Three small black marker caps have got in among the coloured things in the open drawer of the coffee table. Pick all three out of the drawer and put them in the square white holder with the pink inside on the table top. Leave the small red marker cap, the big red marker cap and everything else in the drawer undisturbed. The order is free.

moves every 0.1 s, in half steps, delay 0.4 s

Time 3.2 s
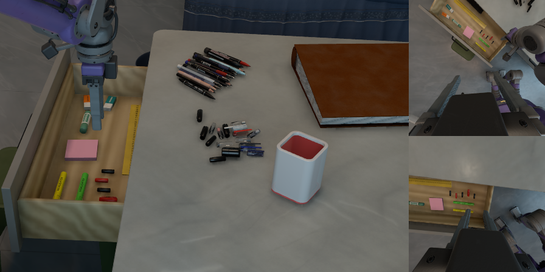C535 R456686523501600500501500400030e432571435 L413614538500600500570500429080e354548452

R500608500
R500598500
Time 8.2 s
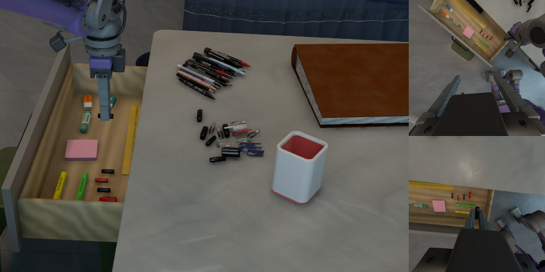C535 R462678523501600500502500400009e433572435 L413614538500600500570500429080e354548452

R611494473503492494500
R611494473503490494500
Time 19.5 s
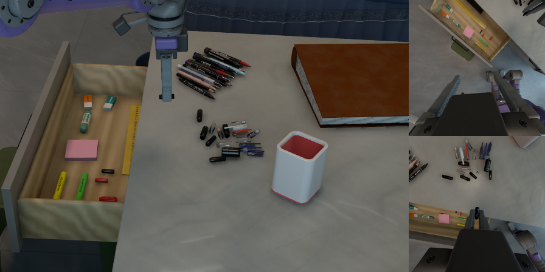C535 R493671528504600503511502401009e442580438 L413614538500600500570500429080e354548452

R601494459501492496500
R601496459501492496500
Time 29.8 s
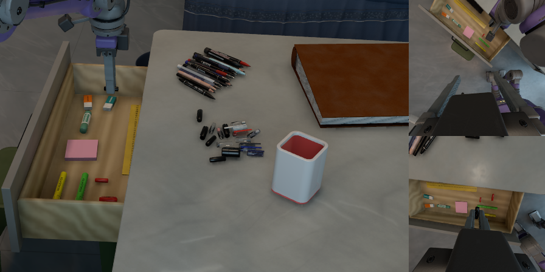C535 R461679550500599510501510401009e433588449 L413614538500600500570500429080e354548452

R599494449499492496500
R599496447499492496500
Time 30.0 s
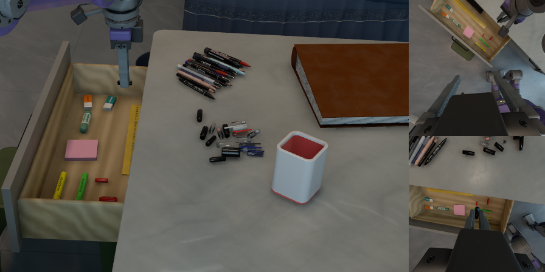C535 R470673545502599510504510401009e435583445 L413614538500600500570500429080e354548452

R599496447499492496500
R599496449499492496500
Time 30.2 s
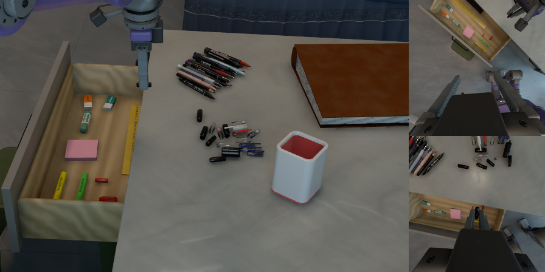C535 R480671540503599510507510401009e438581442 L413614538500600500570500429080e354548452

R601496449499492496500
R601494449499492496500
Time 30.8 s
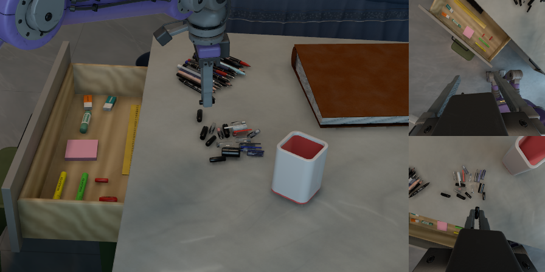C535 R513670523506599509517508402009e448582436 L413614538500600500570500429080e354548452

R596494450499492496500
R590496453499492496500
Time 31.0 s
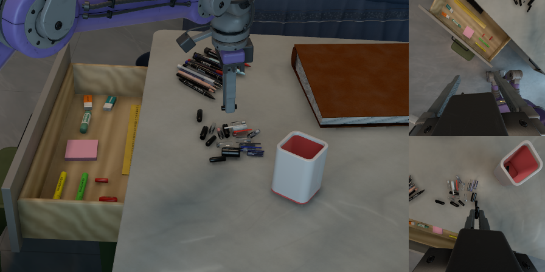C535 R523669518507599510520508402009e452584435 L413614538500600500570500429080e354548452

R578496459499494496500
R558498470501496496500
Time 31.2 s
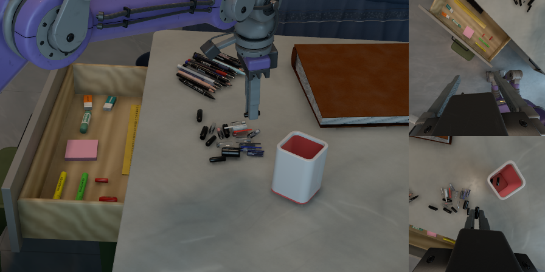C535 R534669512508599509524507403009e456587434 L413614538500600500570500429080e354548452

R540498479
R520498489
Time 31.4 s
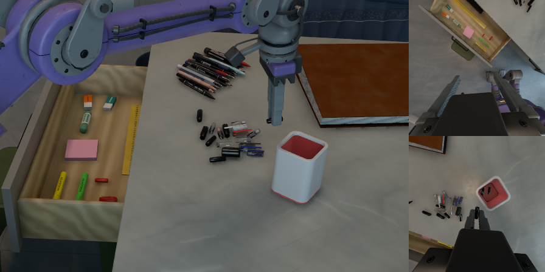C535 R544668507509599509527506404009e461592433 L413614538500600500570500429080e354548452

hold
R500500500
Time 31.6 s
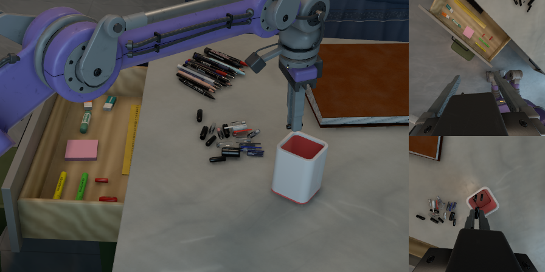C535 R553668502510599509529506404009e466599432 L413614538500600500570500429080e354548452

hold
R500502500
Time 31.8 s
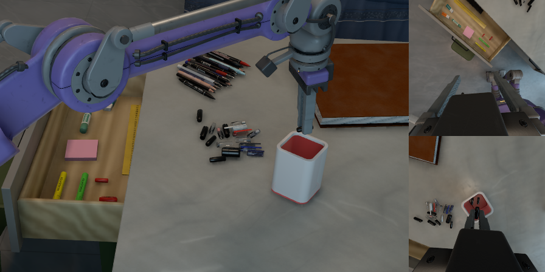C535 R555667501510599510529506405009e467600431 L413614538500600500570500429080e354548452

R500516502
R502532502
R502546502
R502552502
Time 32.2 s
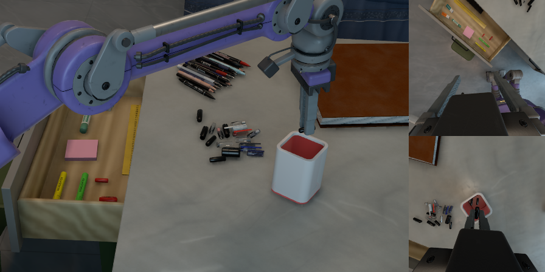C535 R556667501510599510529506405009e468601431 L413614538500600500570500429080e354548452

R500554502
R502554502
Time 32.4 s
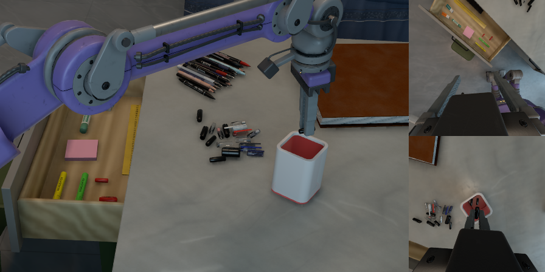C535 R556669501510599510529506405009e468601431 L413614538500600500570500429080e354548452

R502552502
R502550502
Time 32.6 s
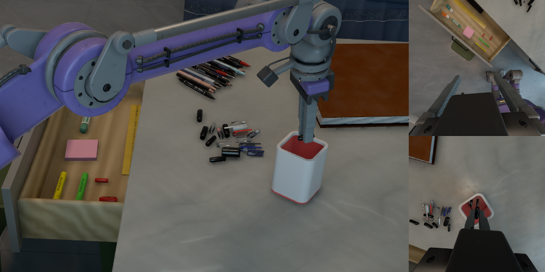C535 R556673501510599510529506405009e468602432 L413614538500600500570500429080e354548452

R500542502
R500532502
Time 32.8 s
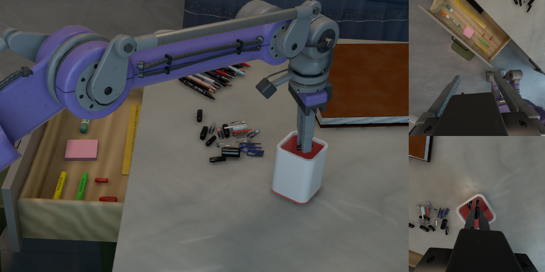C535 R556679502510599510529506405009e468603432 L413614538500600500570500429080e354548452

R500522502
R500516500500498500507
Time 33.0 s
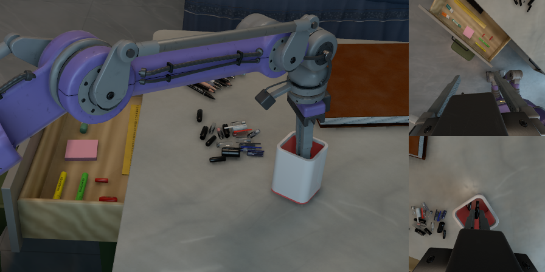C535 R556685502510599510529506405009e469606433 L413614538500600500570500429080e354548452

hold
hold
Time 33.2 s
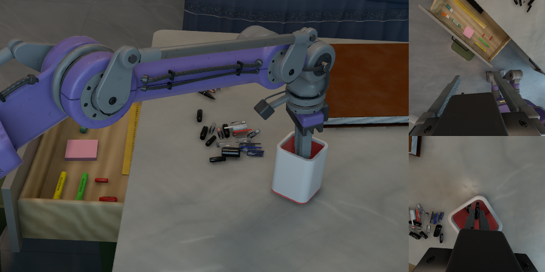C535 R556691502510599510529506405009e470608433 L413614538500600500570500429080e354548452

hold
hold
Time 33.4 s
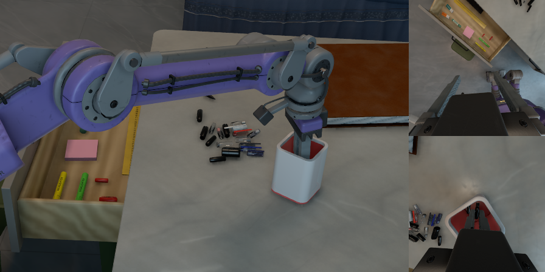C535 R556693502510599510529506405009e470609433 L413614538500600500570500429080e354548452

hold
hold
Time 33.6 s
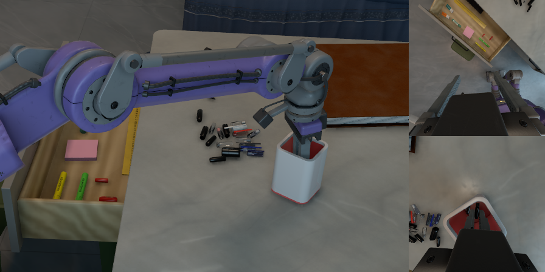C535 R556693502510599510530506405015e470609433 L413614538500600500570500429080e354548452

R500472500
R498442500
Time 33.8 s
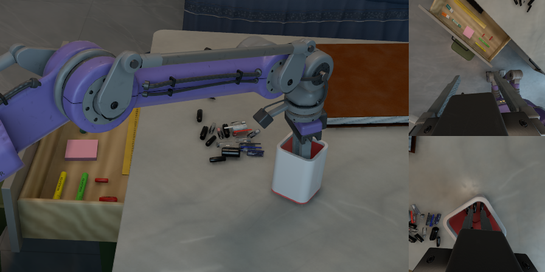C535 R556693502510599510530506405016e470609433 L413614538500600500570500429080e354548452

R496416497
R495402495500500500511
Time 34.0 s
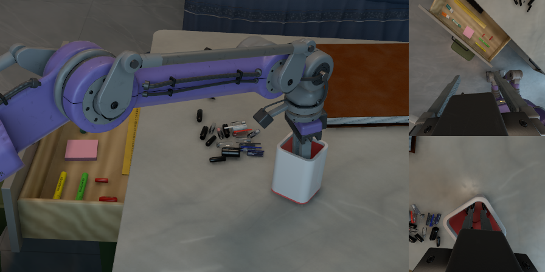C535 R556693502510599510530506405016e470609433 L413614538500600500570500429080e354548452

R488400488
R477410482500500500533
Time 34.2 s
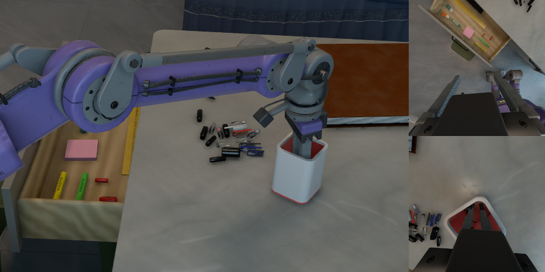C535 R556689502510599510530506405016e469607433 L413614538500600500570500429080e354548452

R463428471
R454444463500500500531
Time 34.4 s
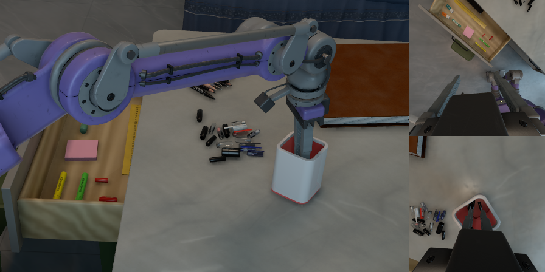C535 R556683502510599510530506405016e469605432 L413614538500600500570500429080e354548452

R450452461
R454456463500500500517
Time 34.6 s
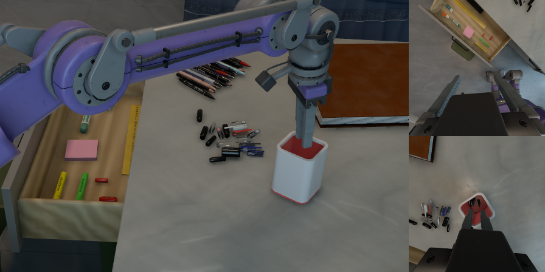C535 R555672501510599510530506405024e467599431 L413614538500600500570500429080e354548452

R463464471
R473474479
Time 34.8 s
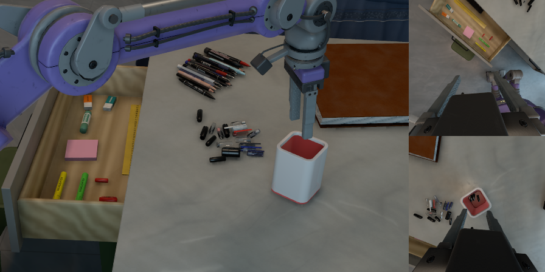C535 R551664498510599510530506405049e463590428 L413614538500600500570500429080e354548452

R486488489
hold
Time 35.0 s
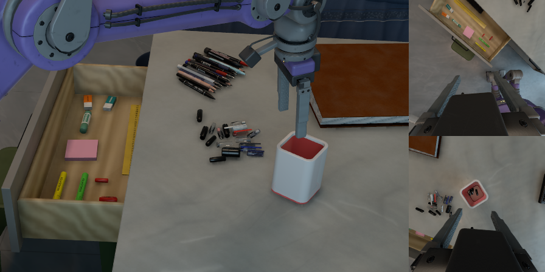C535 R545657493511599510530506405077e456577423 L413614538500600500570500429080e354548452

hold
hold
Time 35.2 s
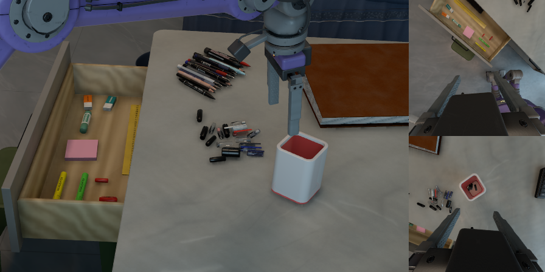C535 R542654490511599510530506405080e454574421 L413614538500600500570500429080e354548452

hold
hold
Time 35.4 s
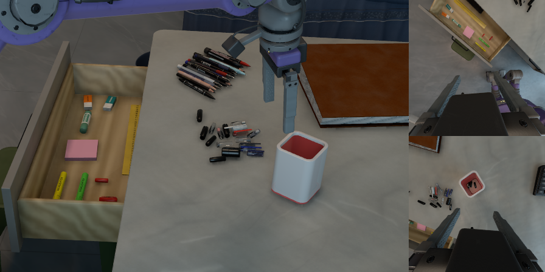C535 R540653489511599510530506405080e452572420 L413614538500600500570500429080e354548452

hold
hold
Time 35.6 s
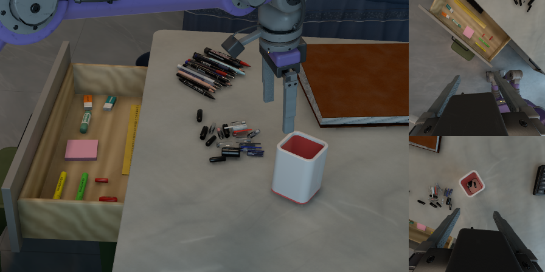C535 R540653489511599510530506405080e452572420 L413614538500600500570500429080e354548452

hold
hold
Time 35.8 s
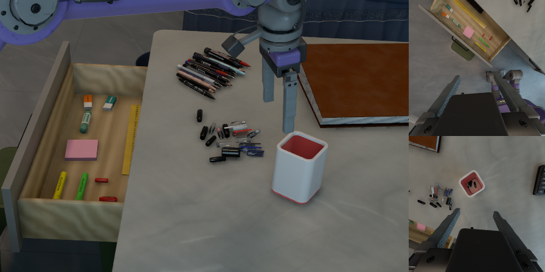C535 R540653489510599510530506405080e452572420 L413614538500600500570500429080e354548452

hold
hold
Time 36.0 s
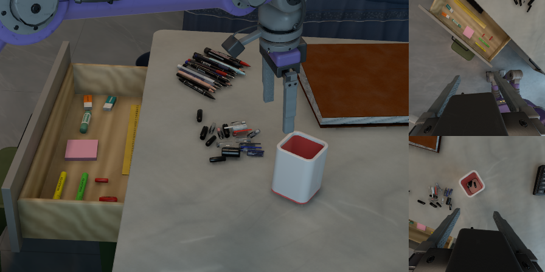C535 R540653489510599510530506405080e452572420 L413614538500600500570500429080e354548452

hold
hold
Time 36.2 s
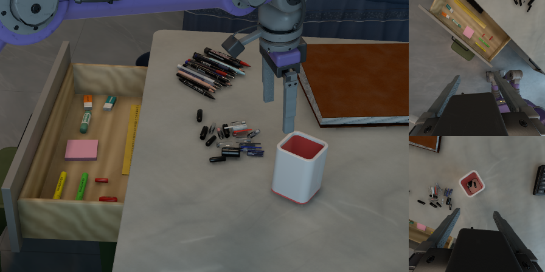C535 R540653489510599510530506405080e452572420 L413614538500600500570500429080e354548452

done
